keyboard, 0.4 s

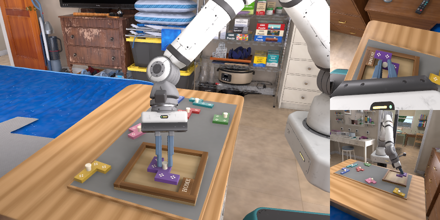R -2 389 541, 1 83 -56, -100 0 -1, 14. Camera 462, 0 42 91, 100 0 0

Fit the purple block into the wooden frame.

> d1 f5 x14
